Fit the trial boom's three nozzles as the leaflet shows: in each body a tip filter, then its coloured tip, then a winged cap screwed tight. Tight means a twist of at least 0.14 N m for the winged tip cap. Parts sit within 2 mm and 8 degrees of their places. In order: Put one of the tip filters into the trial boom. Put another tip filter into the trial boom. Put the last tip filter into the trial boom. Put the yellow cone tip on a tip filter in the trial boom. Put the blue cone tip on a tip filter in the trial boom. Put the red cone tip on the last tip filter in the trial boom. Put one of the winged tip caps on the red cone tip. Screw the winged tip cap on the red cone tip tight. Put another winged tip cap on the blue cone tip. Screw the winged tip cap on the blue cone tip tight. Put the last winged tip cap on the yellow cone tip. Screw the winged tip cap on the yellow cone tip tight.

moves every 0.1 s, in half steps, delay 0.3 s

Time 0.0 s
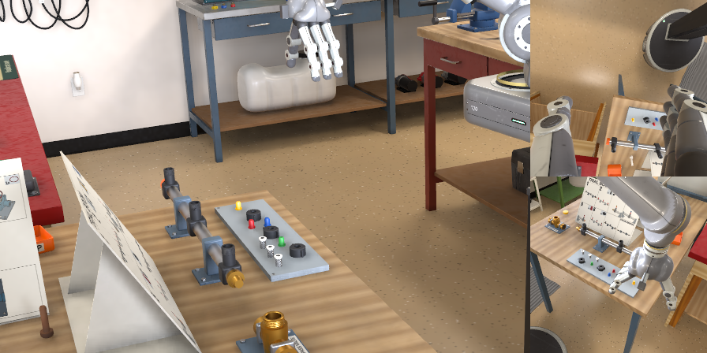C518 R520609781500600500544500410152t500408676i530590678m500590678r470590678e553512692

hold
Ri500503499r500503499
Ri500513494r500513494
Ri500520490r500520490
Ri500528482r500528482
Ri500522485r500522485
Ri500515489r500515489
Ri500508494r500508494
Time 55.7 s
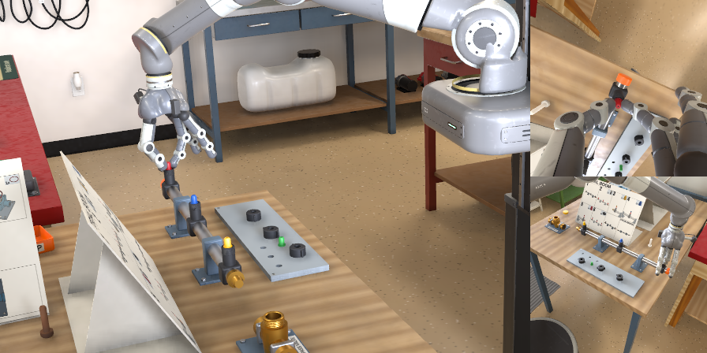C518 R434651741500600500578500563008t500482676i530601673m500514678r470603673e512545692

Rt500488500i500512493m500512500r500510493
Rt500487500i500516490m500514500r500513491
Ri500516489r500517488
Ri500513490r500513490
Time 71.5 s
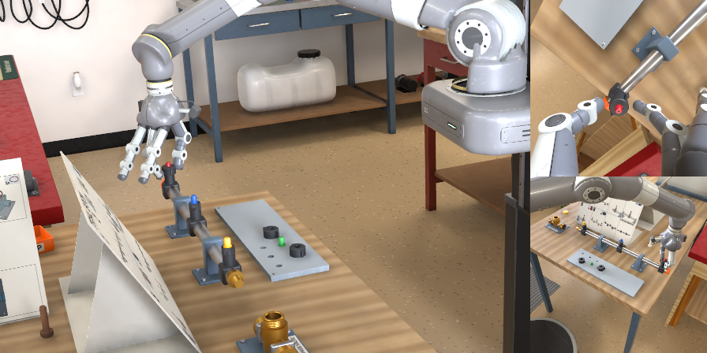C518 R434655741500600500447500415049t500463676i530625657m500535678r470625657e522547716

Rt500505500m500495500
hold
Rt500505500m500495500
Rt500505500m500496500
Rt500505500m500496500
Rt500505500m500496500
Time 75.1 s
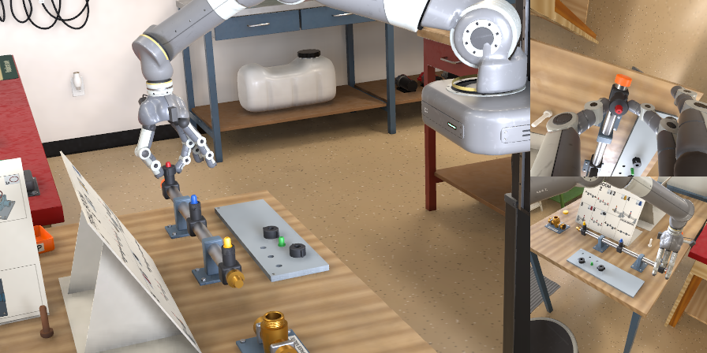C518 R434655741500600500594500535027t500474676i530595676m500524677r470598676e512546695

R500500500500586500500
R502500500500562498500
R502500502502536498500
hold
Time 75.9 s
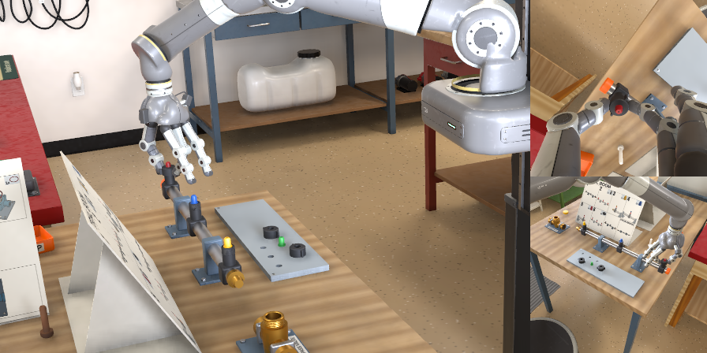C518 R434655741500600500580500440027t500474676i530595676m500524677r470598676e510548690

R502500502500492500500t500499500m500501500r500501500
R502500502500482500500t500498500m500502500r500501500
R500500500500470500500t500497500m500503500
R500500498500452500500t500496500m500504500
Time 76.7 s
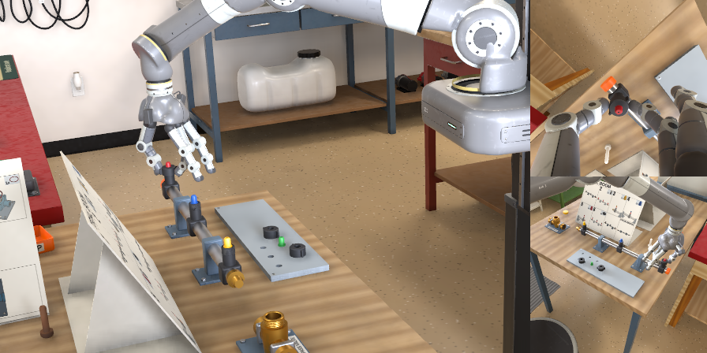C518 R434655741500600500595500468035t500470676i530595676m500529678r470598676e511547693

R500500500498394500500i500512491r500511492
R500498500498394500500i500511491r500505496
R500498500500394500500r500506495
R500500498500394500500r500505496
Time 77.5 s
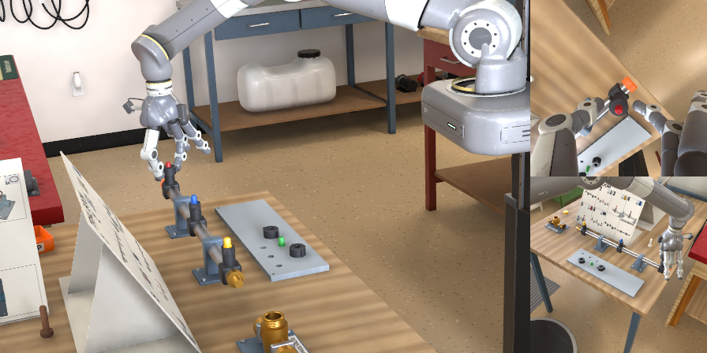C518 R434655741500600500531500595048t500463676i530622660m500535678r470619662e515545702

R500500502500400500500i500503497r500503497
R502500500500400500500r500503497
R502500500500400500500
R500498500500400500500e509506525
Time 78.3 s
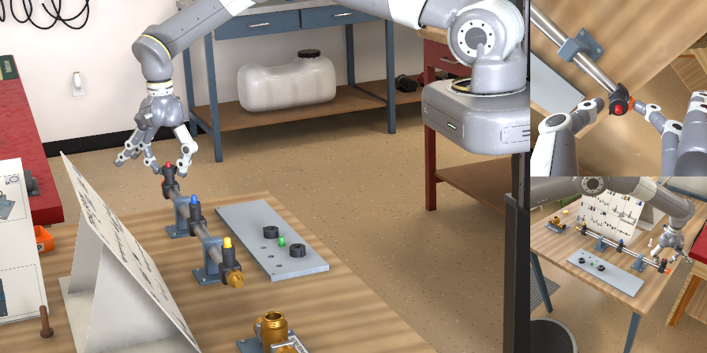C518 R434655741500600500405500530048t500463676i530621661m500535678r470620661e519546711

R500500500500400500500r500503497
R500500500500400500500i500503497
R500500500500400500500i500503497r500503497e510510521
R500500500500400500500i500503497r500506494
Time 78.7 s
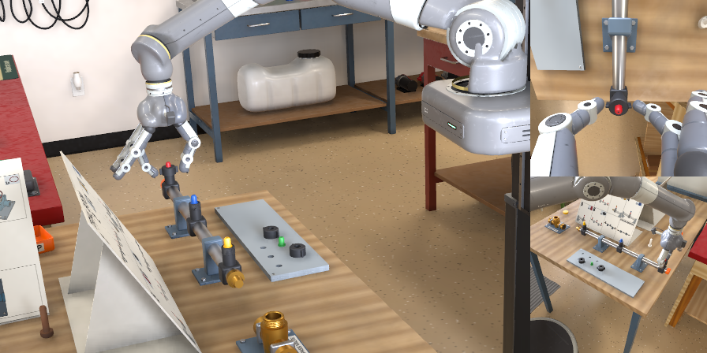C518 R434655741500600500411500454048t500463676i530619662m500535678r470619662e520547714

R500500500500404500500i500503497
R500500498500412500500
R500500498500426500500
R500500502500446500500
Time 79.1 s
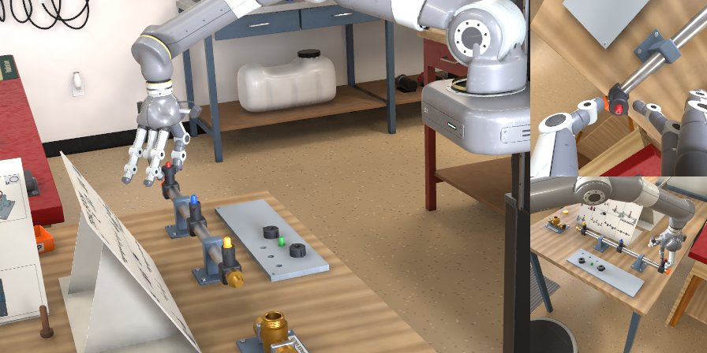C518 R434655741500600500469500405048t500463676i530617664m500535678r470618663e522549717

R500500500500472500500i500506495
hold
hold
Ri500505496
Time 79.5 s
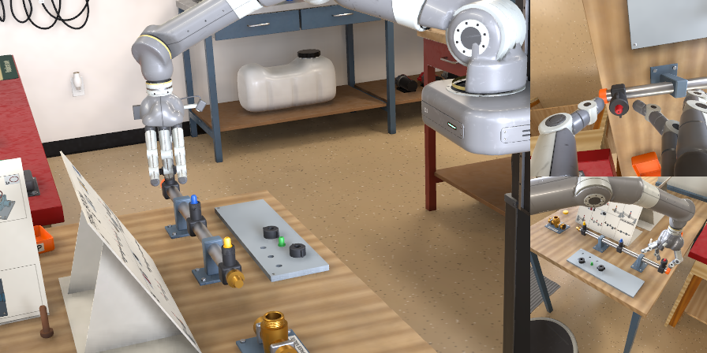C518 R434655741500600500518500402048t500463676i530616665m500535678r470619662e523549718

Rt500505500i500507494m500496500
hold
Rt500505500m500496500
Rt500505500m500496500
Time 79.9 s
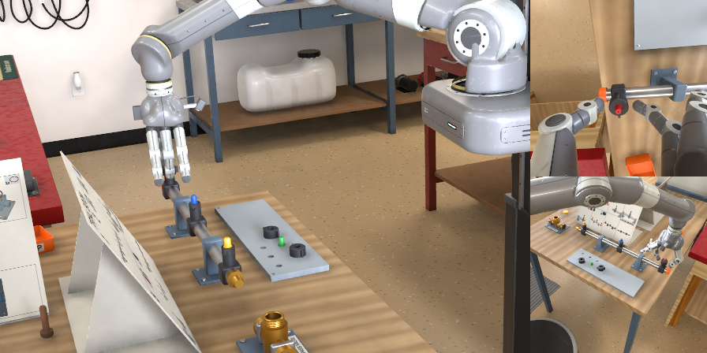C518 R434655741500600500519500402048t500463676i530619662m500535678r470619662e523549718

Rt500505500m500496500
Rt500505500m500496500
Rt500505500m500496500
Rt500505500m500496500
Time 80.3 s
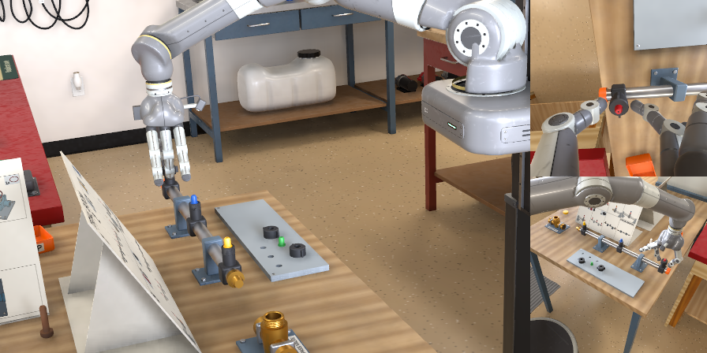C518 R434655741500600500519500402037t500469676i530625657m500530678r470619662e523549718

Rt500501500m500496500
Rt500505498i500499500m500494498r500505495
R502500500t500513495i500496503m500481493r500502498
Rt500522492i500493506m500469487r500498501
R500498500500504500500t500523491i500492506m500467486r500495504
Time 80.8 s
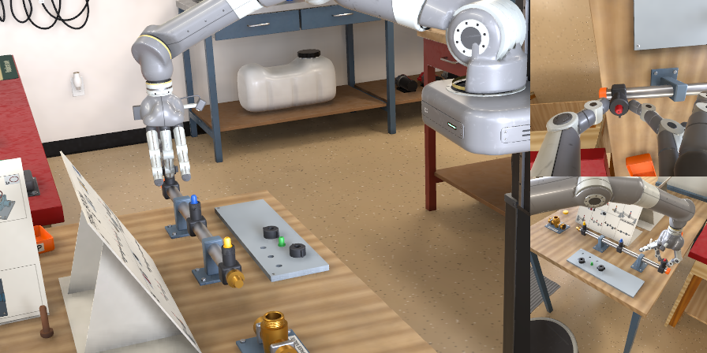C518 R434655741500600500519500402030t500473676i530625657m500526678r470619662e523549718

R500498500498524500500i500492506r500495504
R500498500498546500500t500522491i500492506r500497502
R500498500500570500500i500492505r500497502e500498498
R500498500502590500500i500492505
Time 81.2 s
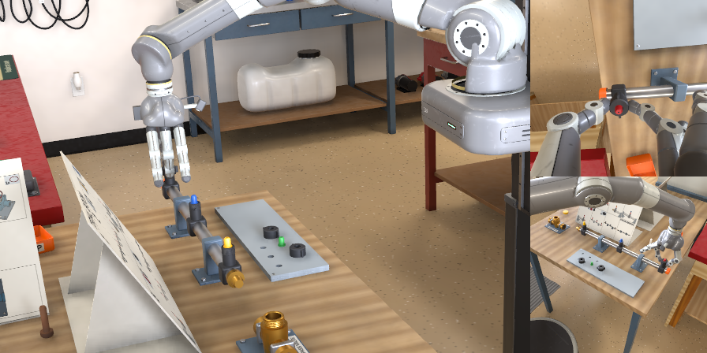C518 R434655741500600500515500401026t500475675i530617663m500524677r470612667e523549718

R500498500500598500500i500492505r500497502
R500498500500600500500i500492505r500497502
R500498500500600500500i500492505
R500498500500602500500i500491504
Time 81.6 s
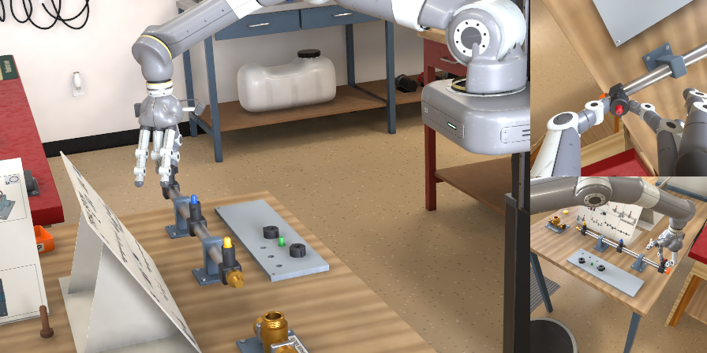C518 R434655741500600500458500409026t500475675i530608669m500524677r470609670e522549717

R500498500500602500500
R500498500500600500500
R500498500500600500500i500498501e492498491
R500498500500600500500
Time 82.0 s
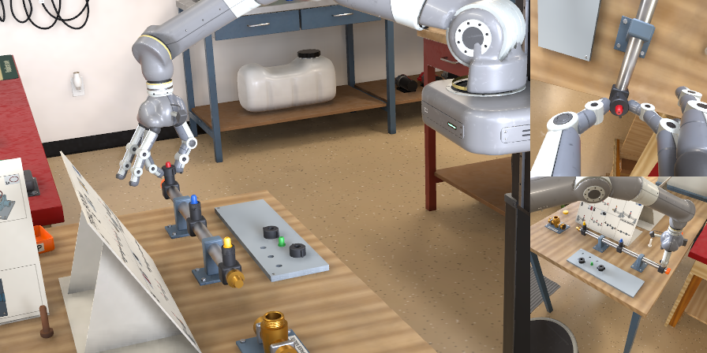C518 R434655741500600500406500465025t500475675i530598675m500524677r470607671e520547713

R500498502500600500500
R500498502500602500500
R500498502502602500500
R500498502500600498500
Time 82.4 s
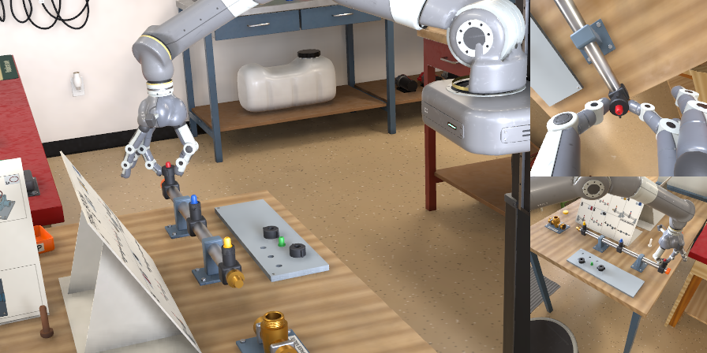C518 R434655741500600499409500541025t500475675i530595676m500524677r470606671e519546710

R500498502500600500500
R500498502500600500500e494498487
R500498502500600500500
R500500502500600500500
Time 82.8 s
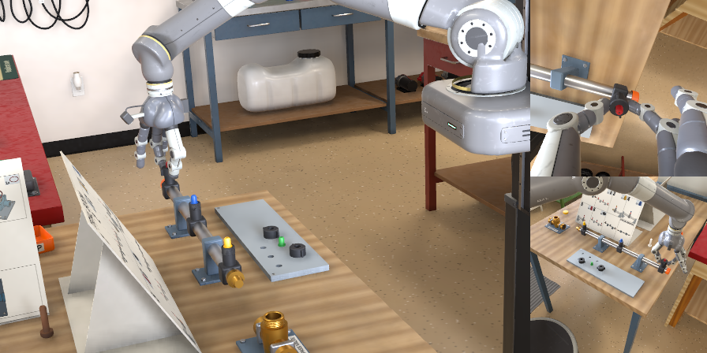C518 R434655741500600499464501593025t500475675i530595676m500524677r470606671e517545706

R500498502502600500500
R500498502502602498500
R502500502500602498500
R502498502500600500500e494500487
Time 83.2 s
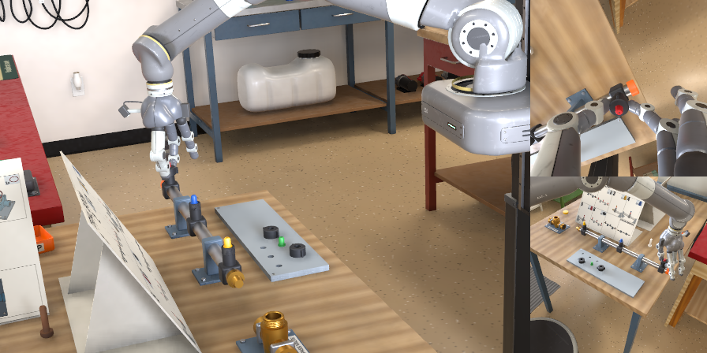C518 R434655741500600500540501592025t500475675i530595676m500524677r470606671e515545702

R502498502500600500500
R502498502500594500500
R502498502502574500500
R502498502502552500500
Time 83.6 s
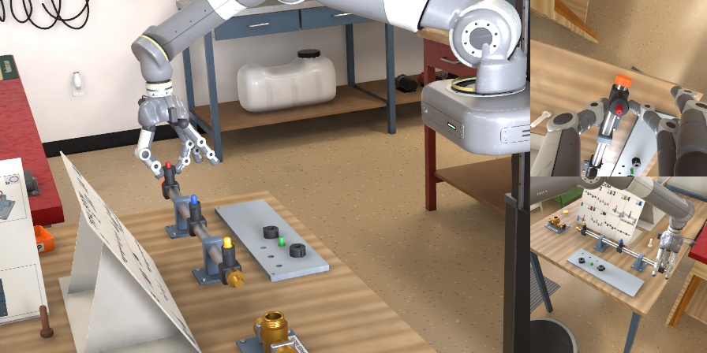C518 R434655741500600499593500536025t500475675i530595676m500524677r470606671e513546698

R502498502500528500500
hold
hold
R502498500500508500500
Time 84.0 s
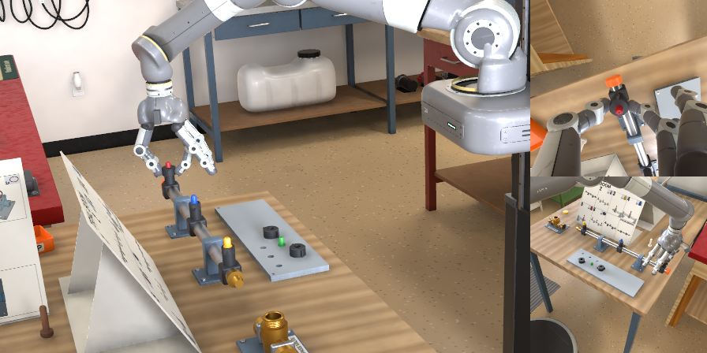C518 R434655741500600500599500486025t500475675i530595676m500524677r470606671e512547695

R502498500500518500500
R502498502500522500500
R502498500500522500500
R502498500500520500500
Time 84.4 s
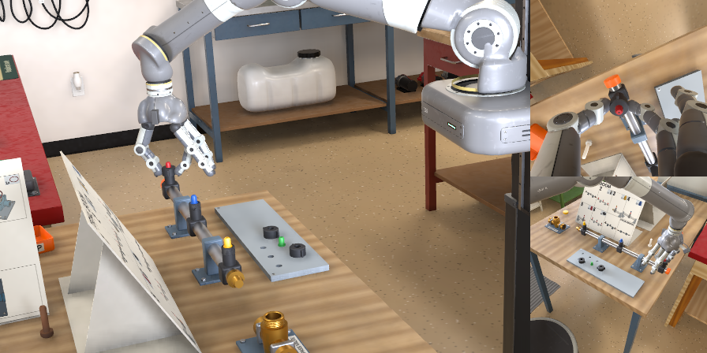C518 R434655741500600500598500481025t500475675i530595676m500524677r470606671e512547695

R502498500500520500500
R502498500500522500500
R502498500500522500500
R502498500500522500500
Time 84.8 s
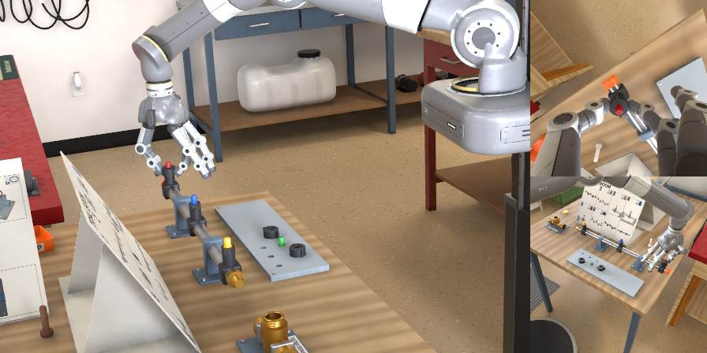C518 R434655741500600500594500466025t500475675i530595676m500524677r470606671e511547694

R502498500500522500500
R502498500500522500500
R502498500500522500500
R502498500500522500500
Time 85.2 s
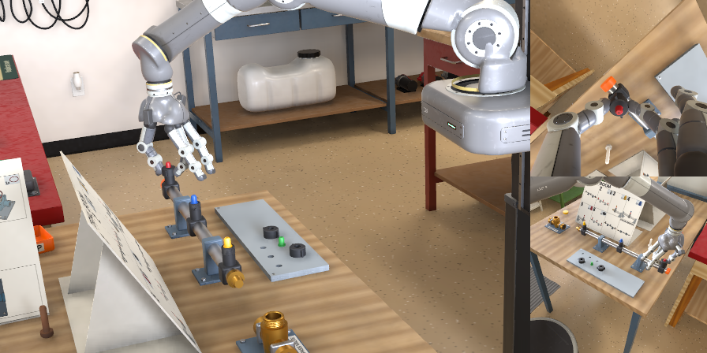C518 R434655741500600500587500452025t500475675i530595676m500524677r470606671e511548693

R502498500500522500500
R502500500500518500500
R500500500500498500500
R500498498
